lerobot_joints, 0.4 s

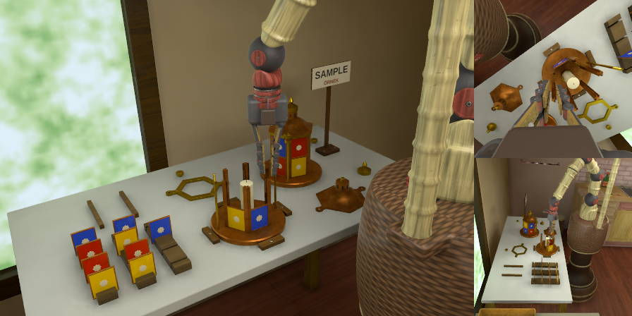R joints -28 -1 39 111 -1 30 -121, 404 195 950, 1 0 -100, 52 86 1, 14. Torso joints 257. Base. Camera -402 743 1444, 78 -45 -43, -52 -86 -5
{"j1.pos": -27.7, "j2.pos": -0.6, "j3.pos": 38.6, "j4.pos": 111.2, "j5.pos": -0.5, "j6.pos": 30.0, "j7.pos": -120.6, "grip.pos": 11, "t1.pos": 257.0, "forward.pos": 0.0, "left.pos": 0.0, "turn_left.pos": 0.0}

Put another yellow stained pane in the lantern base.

{"j1.pos": -35.1, "j2.pos": 3.3, "j3.pos": 34.0, "j4.pos": 103.5, "j5.pos": -0.8, "j6.pos": 38.7, "j7.pos": -103.0, "grip.pos": 16, "t1.pos": 256.9, "forward.pos": 0.0, "left.pos": 0.0, "turn_left.pos": 0.0}
